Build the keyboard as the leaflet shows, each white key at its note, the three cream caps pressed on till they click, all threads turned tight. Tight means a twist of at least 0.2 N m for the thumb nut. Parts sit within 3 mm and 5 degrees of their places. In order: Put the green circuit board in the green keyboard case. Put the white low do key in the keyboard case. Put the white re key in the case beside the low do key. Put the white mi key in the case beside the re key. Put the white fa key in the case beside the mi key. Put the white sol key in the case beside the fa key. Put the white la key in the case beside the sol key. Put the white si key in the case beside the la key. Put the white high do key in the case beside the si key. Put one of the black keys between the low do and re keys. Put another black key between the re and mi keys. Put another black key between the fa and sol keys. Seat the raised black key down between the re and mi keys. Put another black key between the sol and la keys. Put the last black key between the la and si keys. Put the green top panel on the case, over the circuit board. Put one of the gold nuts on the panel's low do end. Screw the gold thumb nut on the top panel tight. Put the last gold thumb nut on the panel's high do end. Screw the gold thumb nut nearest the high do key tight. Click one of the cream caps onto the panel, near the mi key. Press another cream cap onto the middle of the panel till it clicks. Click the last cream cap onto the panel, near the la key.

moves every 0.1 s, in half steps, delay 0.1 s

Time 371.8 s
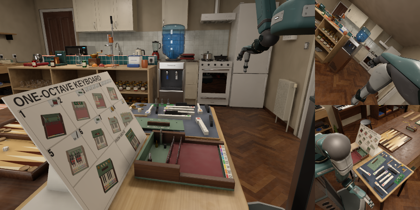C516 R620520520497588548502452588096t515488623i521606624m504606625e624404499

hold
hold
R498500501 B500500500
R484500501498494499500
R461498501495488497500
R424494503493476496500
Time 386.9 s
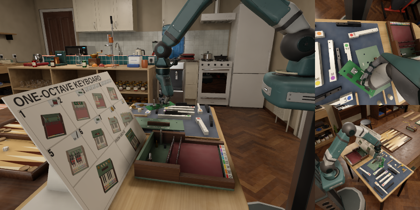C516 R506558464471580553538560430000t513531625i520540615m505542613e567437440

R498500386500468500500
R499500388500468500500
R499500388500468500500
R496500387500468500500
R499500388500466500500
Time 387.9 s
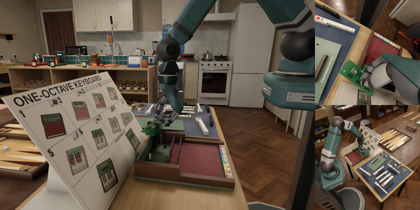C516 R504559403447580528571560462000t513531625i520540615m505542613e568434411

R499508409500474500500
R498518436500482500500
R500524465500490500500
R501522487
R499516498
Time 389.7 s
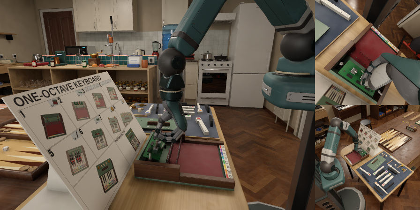C516 R504567385442580516577560480000t513531625i520540615m505542613e565441399

R500516500
R500514500
R500512500
R500508500
Rt501506499i500501500
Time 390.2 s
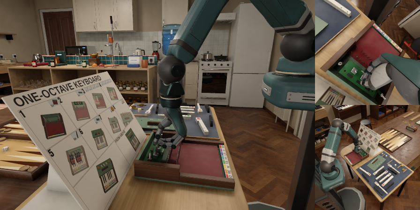C516 R504572385442580515578560480000t513531625i520540615m505541612e563443399

Rt502506499
Ri500500499
Rt501505499m500501500
Rt502494500i500500501m500499500
Rt504493501i500500501m500499500
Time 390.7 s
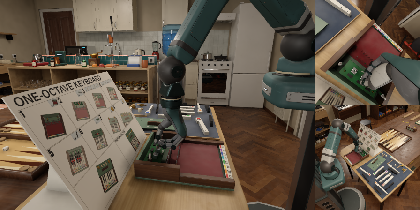C516 R504572385442580515577560480000t514532625i520541615m505542612e562444399

Rt505492501
Rt501492501m500501500
Rt498494500i500500499m500501500
Rt496495499
Rt497496499
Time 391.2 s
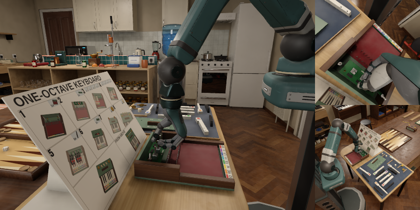C516 R504572385442580515578560480006t517520626i520541615m505542612e562444399

hold
Rt499499500
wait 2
R504498501t500501500
R506492500
R506470498
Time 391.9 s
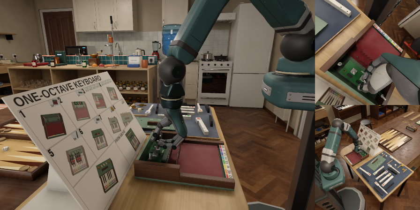C516 R505572385442580515578560480008t514518625i520541615m505542612e563444399

R504448499t501501499
R502444499
R500454500t501501499
R498474501t500501500
hold
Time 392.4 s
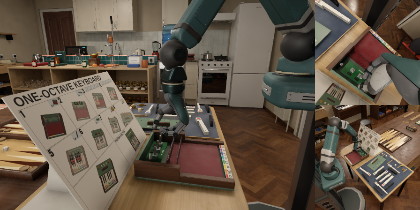C516 R505561385442580515577560480007t515519624i520541615m505542612e568437400

hold
hold
Rt508511501i500503504m500495493
Rt514511501m500489488
Rt514513501i500503504m500489488
Rt511510499i500504503m501491487
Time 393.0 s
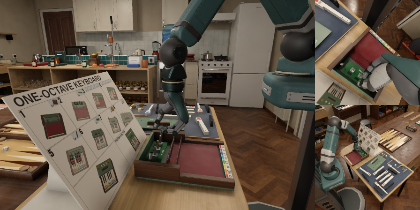C516 R505561385442580515578560480000t522527625i520544618m505536606e568437401

Rt509507498m501494489
Rt508504498m500496491
Rt507501499m500499493
Rt507500499m500500494
Rt507500499m500501495
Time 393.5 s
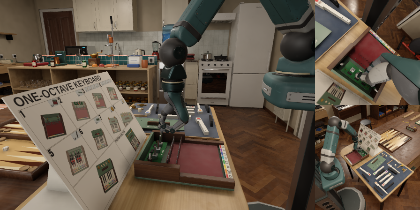C516 R505561385442580515578560480000t538537624i520547621m505526589e568437401

Rt507500498m500501495
Rt507501498m500502495
Rt507501498m500502495
R502500501t506500498m500502495
R507500510500506500500t506500498m500502495
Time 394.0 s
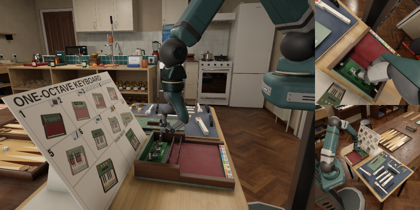C516 R505561385442580515578560480000t549537621i520547621m505529580e568437401

R514502525500516500500t506500497m500502495
R527506550500530500500t506501498m500502496
R538508574500544500500t506501498m500503496
R547508591500552500500t506501498m500503496
R553510597500558500500t506501497m500503496
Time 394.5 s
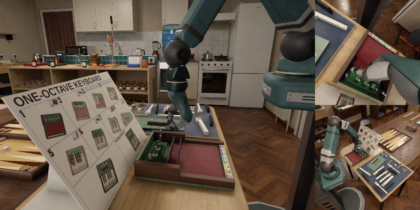C516 R510562395446580526572560465000t558538618i520547621m505532573e570434405

R555510597500560500500t506501497m500503496
R557510596500560500500t506501497m500503496
R556510594500558500500t505501497m500503496
R556510592500558500500t504501497m500504497
R556510592500560500500t503501498m500503498
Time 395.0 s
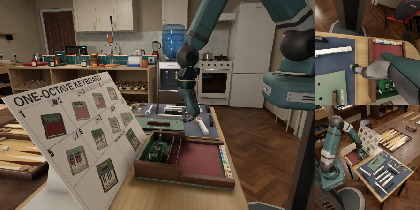C516 R525564421466580550544560434000t568539614i520547621m505537566e573430417

R557510590499560498500
R554510586499558498500t502500499
R552512581500556500500t502500499
R542514565500546500500t502500499
R530518547500534500500t502500499
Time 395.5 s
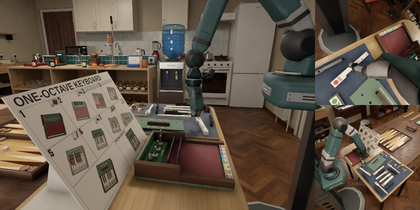C516 R541567444496580560505560420000t571540611i520547621m505540564e575428430

R516516527500518500500t502501499
R507512510500508500500
R502506501
hold
hold
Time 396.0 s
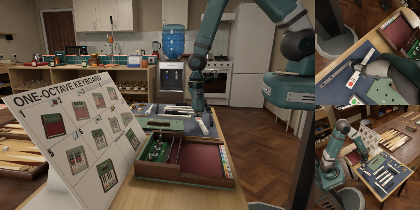C516 R546571451506580560491560421000t574541610i520547621m505540564e574430435

Rt490517497i501502502
Rt493517495
Rt494515495
Rt495509496
Rt495507497
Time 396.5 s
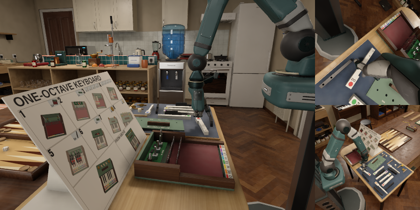C516 R546571451506580560492560421000t567558605i521549623m505540564e574430435

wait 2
Rt501501498
hold
Rt500501499
Rt499501499
hold
R500502500t501498501
R500510500
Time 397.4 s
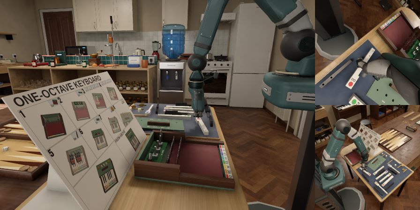C516 R546571451506580560492560421000t562565601i521549623m505540564e574430435

R498518501
R498530501t501498501
R498538501
R500536500
R500526500
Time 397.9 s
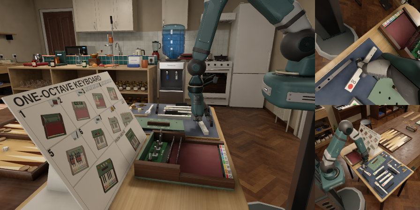C516 R545577451506580560492560421000t564562603i521549623m505540564e569434436

R504514499
R504506499
hold
Rt500499500
Rt501498501
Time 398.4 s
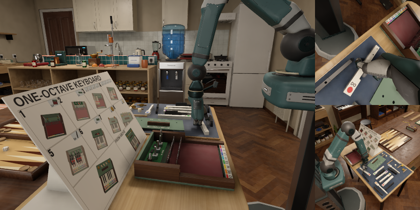C516 R546580451506580560492560421000t564561603i521549623m505540564e566437437

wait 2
Rt496501502
hold
Rt495501502
Rt496500502
Rt496500502
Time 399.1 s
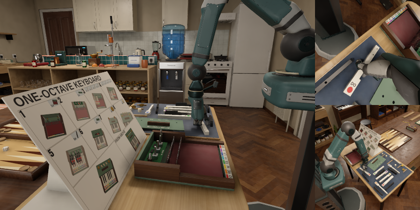C516 R546580451506580560492560421000t560560606i521549623m505540564e566437437

Rt496500502
Rt496500502
Rt496500502
Rt496500502
Rt496498502
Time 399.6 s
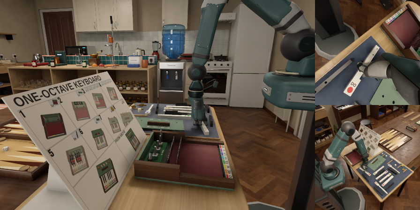C516 R546580451506580560492560421000t554560609i521549623m505540564e566437437

Rt496497503
Rt496497503i500501500
Rt496497503i500502500
Rt496497503
hold
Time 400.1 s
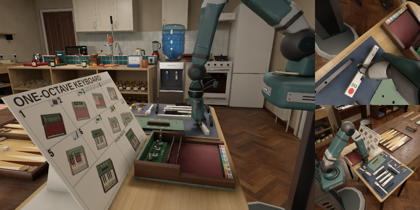C516 R546580451506580560492560421000t552557611i521549622m505540564e566437437

hold
hold
R500498500
R500492500
R500478500
R501464498
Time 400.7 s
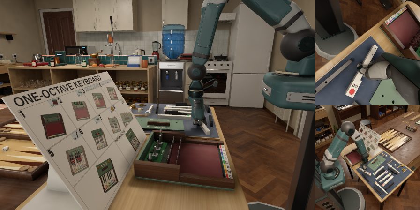C516 R546580451506580560492560421000t551556612i521551623m505540564e567436437

R499452490500506500500
R498450478500514500500
R494462450500532500500
R492476421500548500500
R488486399499560498500
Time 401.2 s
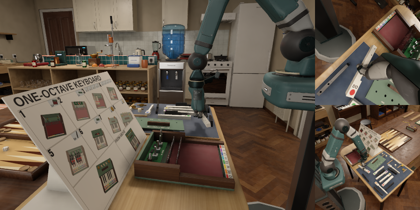C516 R546569445513580559482560422000t551555613i521551623m505540564e575429432

R487490389500566500500
R486492385500568500500
R483492384500570500500
R481494383500570500500
R477494384500570500500
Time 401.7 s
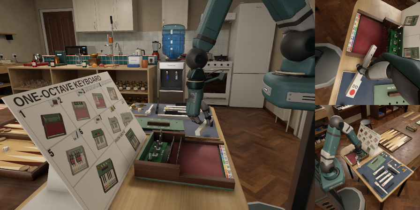C516 R543566417543580542443560444000t551555613i521551623m505540564e575428417

R474492382500570500500
R474492382500570500500
R472492383501570502500
R471494386501570502500
R471496394501564502500
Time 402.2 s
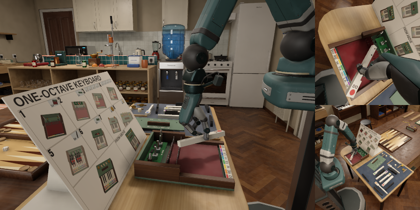C516 R537564385560580509421561488000t551555613i521551623m505540564e574431404

R472500404501558502500
R481512433501542502500
R489522462501526502500
R494524485
R497516497
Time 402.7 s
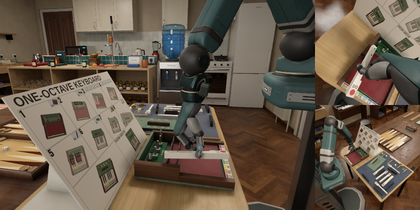C516 R532566363558580483424560522000t551555613i521551623m505540564e572436394

R500508500
R502502501500500500500
hold
hold
hold
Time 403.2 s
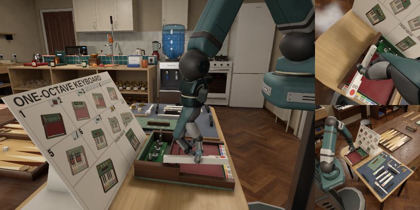C516 R532568363558580483424560523000t551555613i521551623m505540564e571438393

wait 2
R499502502500508500500
R499506504500516500500
R502510506500514500500
R501514504500510500500
R501516502
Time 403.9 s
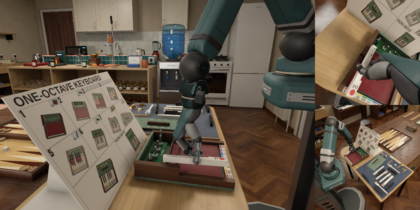C516 R532569363556580478426560530000t551555613i521551623m505540564e570438393

R500516500
R500516500
R500516500
R500516500
R500516500
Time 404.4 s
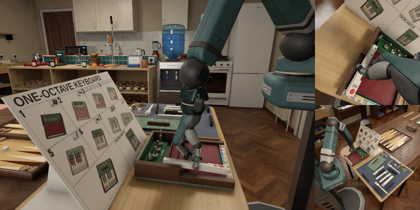C516 R532574363556580477426560531000t551554613i521552623m505540564e568440392

R500514500
R500510500
hold
R501504502
hold
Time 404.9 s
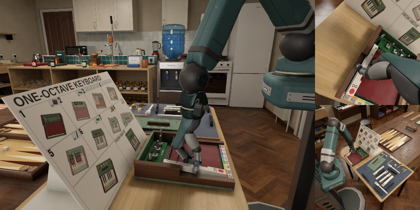C516 R531576363556580477426560531000t551554613i521550623m505540564e567442392

hold
Rt504493502i500498500
hold
Rt504493502
Rt502493502
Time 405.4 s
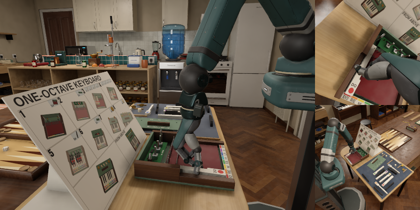C516 R531577363556580477426560531000t555548615i521549623m505540564e567443392

Rt501494502i500501500
Rt501497501
Rt501497500
Rt501497500
hold
Rt500499500
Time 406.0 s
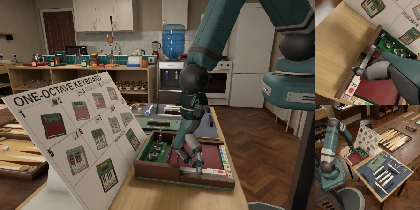C516 R531577363556580477426560531000t557541617i521549622m505540564e567442392

Rt501500500
hold
Rt506498499
R501498502t506498499
R501496502t506499498
R501486504t506501497
R504476507t506501497
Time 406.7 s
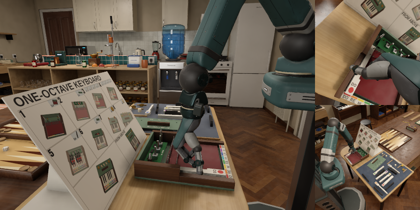C516 R531576363556580477426560531000t564538615i521549622m505540564e567442392

R508468521500504500500t505501497
R511466538500510500500t504501498
R514476565500518500500t503501498
R521488586500524500500t503501498
R525496601500528500500
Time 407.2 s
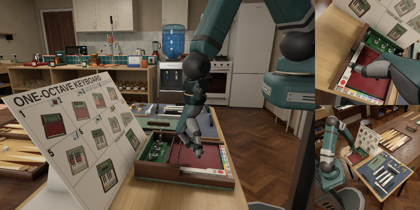C516 R534569373553580472429560537000t572540611i521549622m505540564e571435398

R529498606500530500500t502501499
R529500606500530500500t502500499
R527500607500530500500
R527500607499530498500
R525500607499530498500
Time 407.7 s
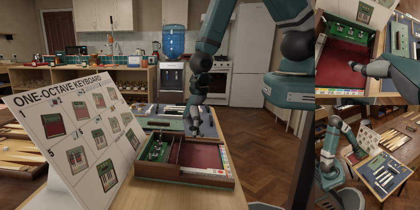C516 R541569400543580458442560555000t574540609i521549622m505540564e573429413

R525500607500528500500
R525500609500528500500
R528500611500530500500
R526500611500530500500
R525500609500530500500
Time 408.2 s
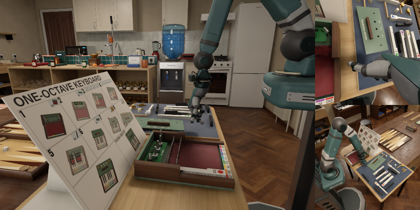C516 R547569428530580448459560569000t575540609i521549622m505540564e576427430

R525500609500530500500
R526500611500530500500
R524500614500528500500
R524500614500528500500
R526500613500530500500
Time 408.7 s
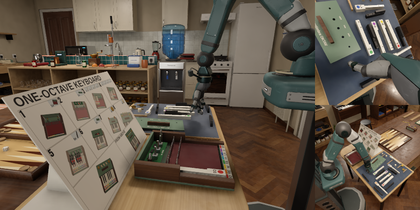C516 R553568457516580442479560577000t575540609i521549622m505540564e582427447

R526500613500530500500
R524500614500530500500
R524500614500530500500
R525500616500530500500
R525500616500528500500
